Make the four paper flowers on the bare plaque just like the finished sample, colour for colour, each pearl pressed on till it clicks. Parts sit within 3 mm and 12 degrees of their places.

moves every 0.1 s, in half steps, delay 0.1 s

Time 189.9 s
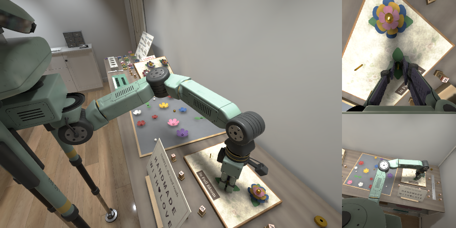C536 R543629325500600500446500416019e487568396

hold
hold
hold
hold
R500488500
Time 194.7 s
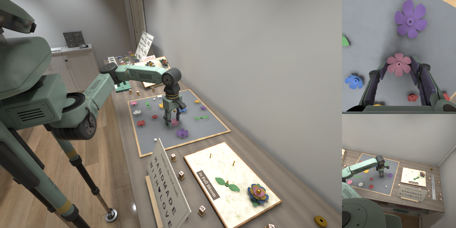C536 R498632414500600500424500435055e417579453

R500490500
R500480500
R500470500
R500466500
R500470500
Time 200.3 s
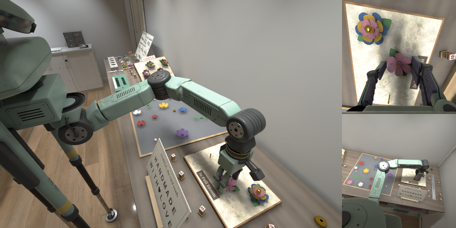C536 R543628326500600500414499449064e488571397

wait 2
R500488500
R500476502
R493462507
R482456518500502500495
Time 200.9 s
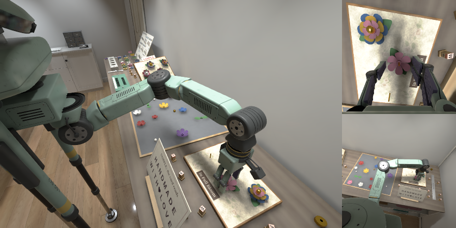C536 R543625326500600500414500449064e487570396

R460462541500506500500
R438474561500512500500
R427488574500514500500e450496588
R421496579500516500500
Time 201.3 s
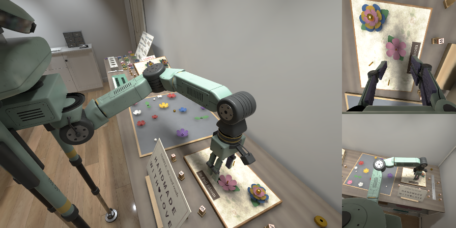C536 R536618333500600500412500453059e482566405

R418500581500516502500
R416502583500516502500
R418502581500516502500
R418502583502516502500
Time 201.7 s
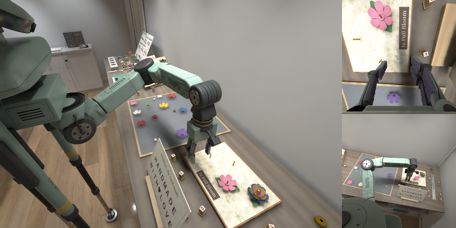C536 R520617349501600499407501463059e469566424

R418500583502516502500
R418500581500516502500
R416502583500516502500
R416502583500516502500
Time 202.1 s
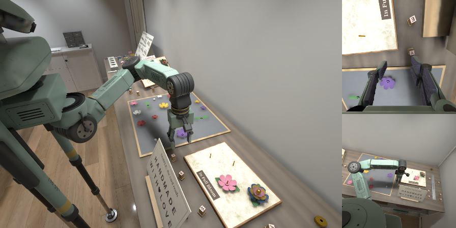C536 R503617366501600500404501473059e451568439

R418500583500516502500e383514550
R418500581502516502500e376502539
R416500583502516502500e369504530
R416500583500516502500e358500519
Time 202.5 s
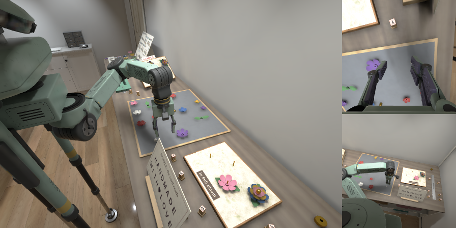C536 R487617383501600500401501484059e427572450

R418502583500516502500e357506509
R418500581500516502500e352498495
R418504581500516502500e357508485
R423506579500516502500e362500471
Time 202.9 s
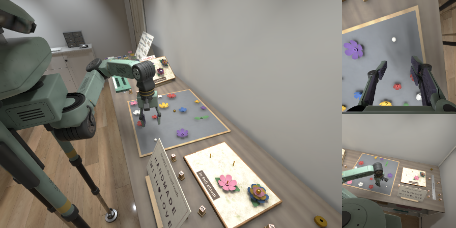C536 R470617399501600500400501496059e397573452

R434518566500514502500e386516474
R447528551502512502500e417530480
R471532530502508500500e457532490
R489526513
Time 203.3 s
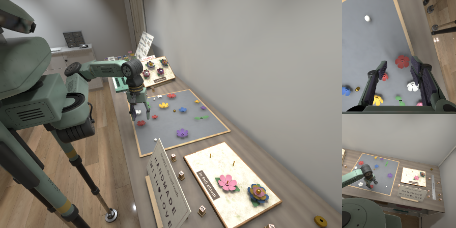C536 R456621413500600499400500506059e374577447

R498514502
hold
hold
hold
R500510500
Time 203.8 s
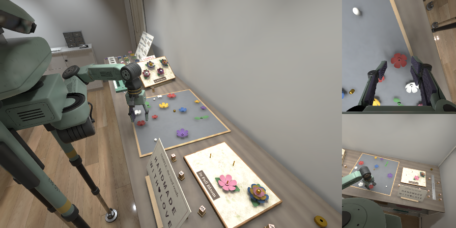C536 R454624414500600500400500507059e371579447

R500522502
R502528502
R502528500
R500522498
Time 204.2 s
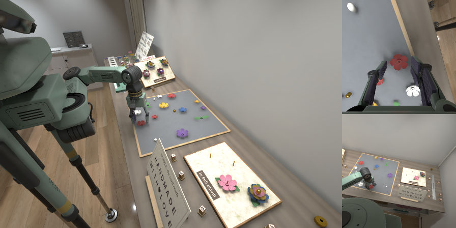C536 R455628415500600500400500507059e371581447

R498514500
R500506500
hold
hold
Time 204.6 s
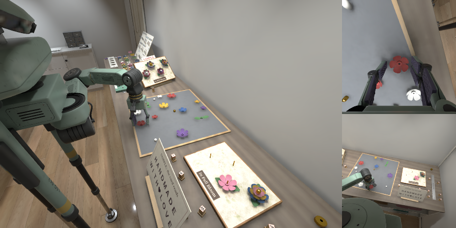C536 R455631415500600500400500507059e371583447

R500500500500500500486
hold
hold
hold
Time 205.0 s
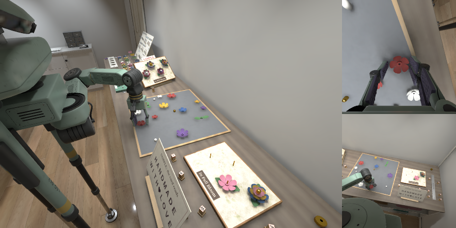C536 R455631415500600500400500507050e371583447

hold
hold
R500490500
R500480500
R500470500
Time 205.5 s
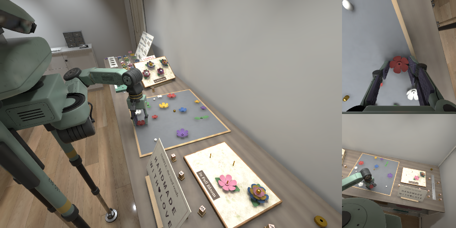C536 R455630415500600500400500507046e371582447

R500466500
R500470500
R500478500
R500488500
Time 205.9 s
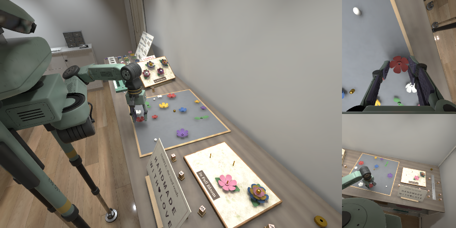C536 R455624415500600500400500507046e372579447

hold
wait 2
R507496493
R518492484500504502500
R535484467500508500500
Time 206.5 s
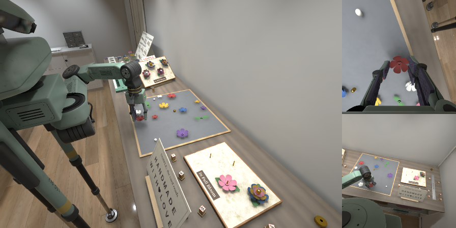C536 R455622414500600500400500507045e372578447

R551480450500510500500
R566476434500512500500
R577478423500516500500
R582484419498516500500
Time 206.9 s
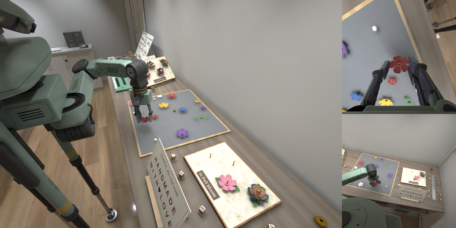C536 R465618405500600500401500514046e388571450

R584490417498516500500
R584494415500516498500e630462482
R586498415500516498500e629466472
R584500417498516498500e633496468
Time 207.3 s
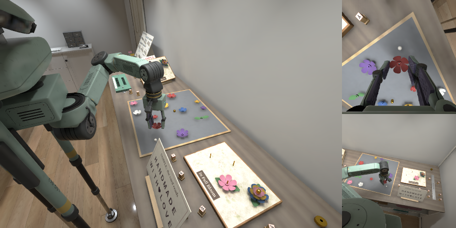C536 R481616388499600500403499525046e416563449

R584500417498516498500e636520466
R584502417498516498500e624516457
R586502415500516498500
R584502417500516500500
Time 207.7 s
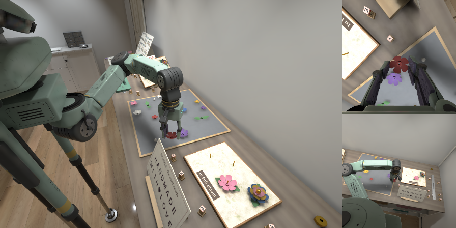C536 R499616371499600500407499536046e443563441

R582500419500516498500
R584500417498518498500
R584500419498516498500
R586502417498516498500
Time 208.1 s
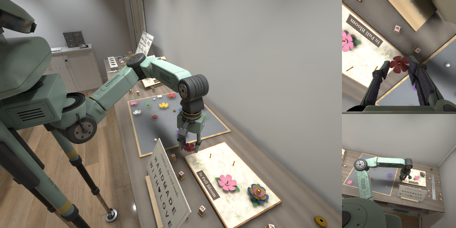C536 R516616353499600500412499547046e464562427

R586502417500516498500
R581502421500516498500
R573504428500514498500
R562508441498512498500
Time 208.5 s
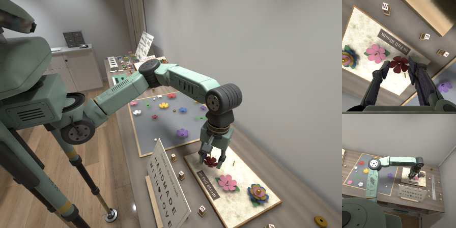C536 R533616336499600500417499556046e479564408

R550514454498510498500
R533516473500506498500
R517516488
R506510499
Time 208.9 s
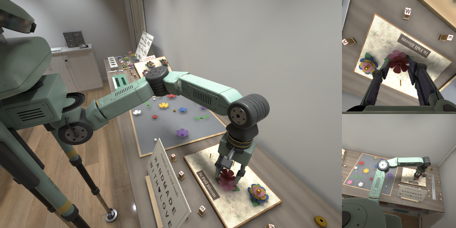C536 R543618326499600500422499562046e487567396

hold
hold
R500500500
R500502500
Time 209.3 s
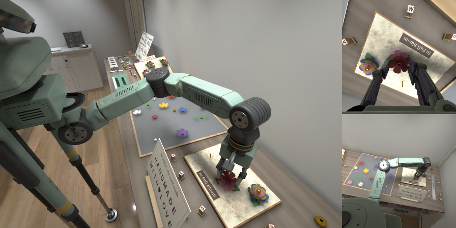C536 R544619326500600500422500562046e487568395

R500508500
R500514500
R500514500
R500510500
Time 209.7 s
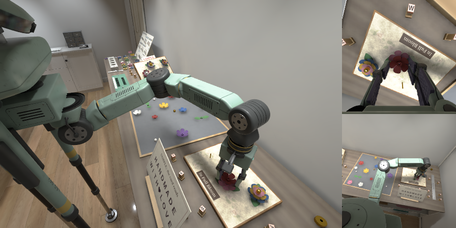C536 R544621326500600500422500562046e487568395

R500508500
R500510500
R500514500
R500516500
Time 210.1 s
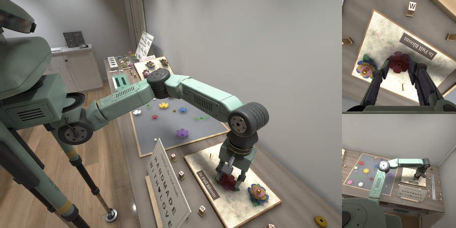C536 R544623325500600500422500562046e487569396

R500512500
hold
hold
R500500500498500500508
hold
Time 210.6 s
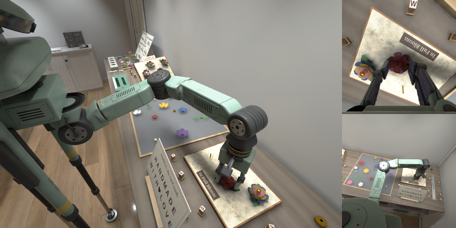C536 R544625326500600500422500562046e488570396

hold
hold
hold
hold
R500488500
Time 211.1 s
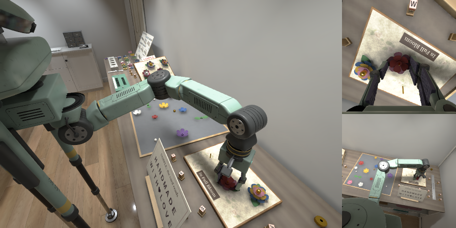C536 R544625326500600499422500562054e488570396

R500476504500502500492
R500466524
R499464550502502500500
R501472582500504500500
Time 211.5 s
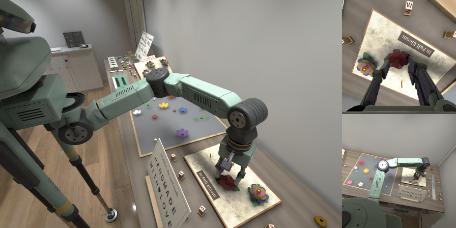C536 R544620329500600500422500563046e487569397

R501484604500508500500
R500498614500508500500
R499500616500508500500
R499500620500508502500
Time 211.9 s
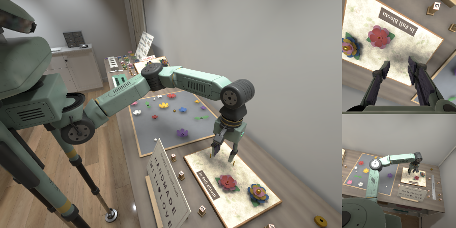C536 R544617350501600499425501567046e480567410

R499500616500508502500
R501502619502508500500
R499502618502508500500
R499502618502508500500
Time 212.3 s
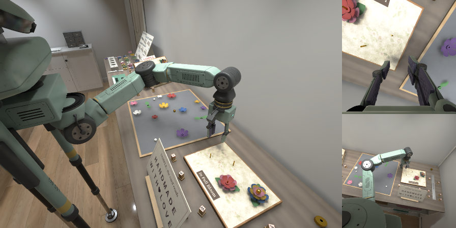C536 R544617374500600500429500571046e471569423

R499500618500508500500
R499500616500508500500
R499500618500508500500
R499502616502508500500
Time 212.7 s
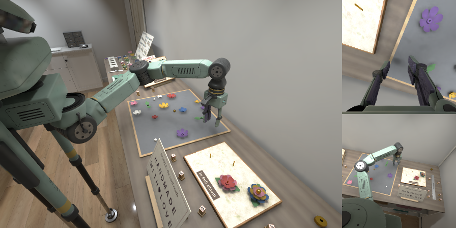C536 R543617398500600499434501575046e462571432

R499502620502510500500
R499502618502510500500
R499502616500508500500
R501502617500508500500
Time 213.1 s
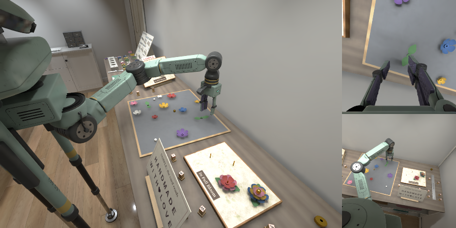C536 R543618423500600499439500579046e456573437

R500506612502508500500
R499518594502506500500
R499528576502506498500
R502532542
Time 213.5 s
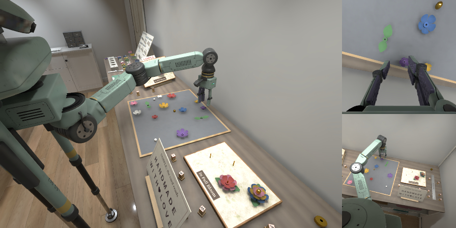C536 R543620444499600499443501582046e455575438

R500526518
R502516502
hold
R500500500500500500500
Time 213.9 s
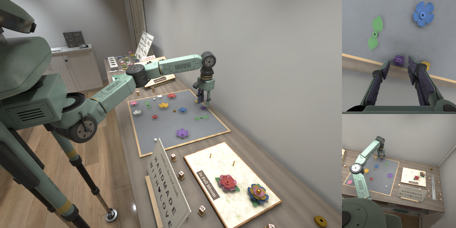C536 R543625448500600500444500583046e454578439

hold
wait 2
R500510498500496500500
R500522498500494500500
R500530498
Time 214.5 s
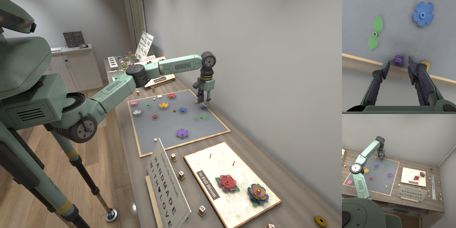C536 R543625448500600500443500582046e454578440

R502528500500498500500
R500522500
R500514500
hold
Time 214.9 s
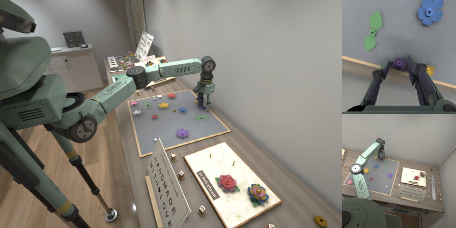C536 R543631448500600500442500581046e454580440

R500502500
R500502500500500500487
hold
hold
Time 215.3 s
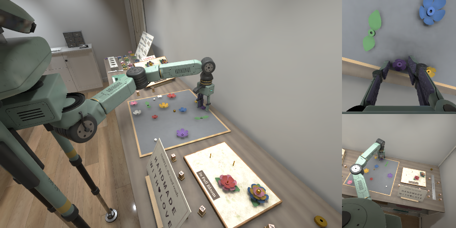C536 R543632448500600500442500581044e454581440

hold
hold
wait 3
R500488500
R500478500
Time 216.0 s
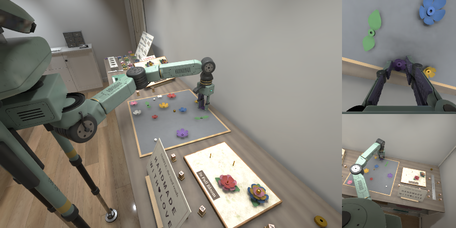C536 R543632448500600500442500581033e454581440

R500468500
R500468500
R500470500
R500476500
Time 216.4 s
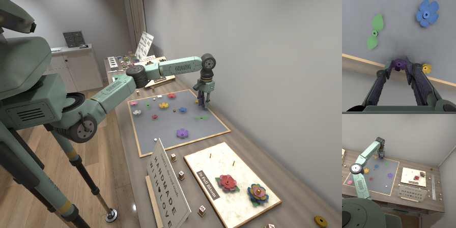C536 R543626448500600500442500581033e454578440

R500486500
hold
hold
hold
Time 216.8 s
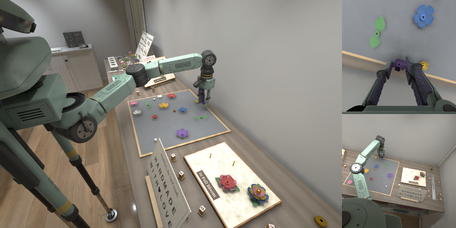C536 R543623448500600500442500581033e455577439

R499498490500498500500
R500492476500494500500
R500484454500490500500
R500478432500486500500
R500476410500482500500
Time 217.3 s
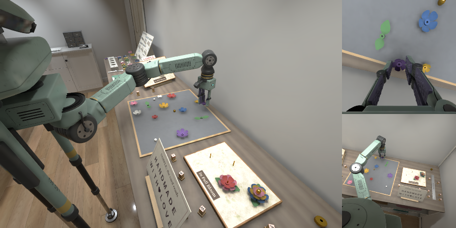C536 R543621443500600500439500579033e454576439

R501476396500480502500
R502482388500478502500
R502488388500478500500
R500494386498476500500
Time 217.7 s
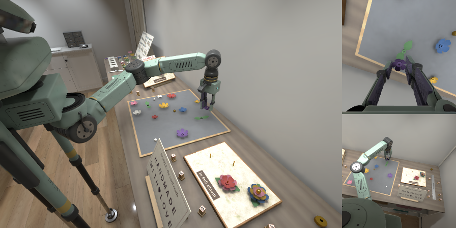C536 R544617423500600500428499570033e456572437

R500498386498476500500
R500500386498478500500
R501500382500478500500
R501500384500476500500
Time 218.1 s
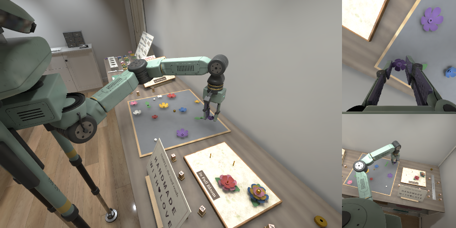C536 R544616399500600500418500557033e461570432

R500500386498476500500
R501500384498476500500
R500500386500478500500
R500500386500478500500
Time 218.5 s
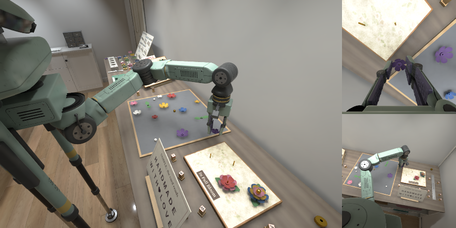C536 R544616375500600500409500542033e469568424

R500500386498478500500
R501500384498476500500
R500500386500476500500
R500500390500478500500
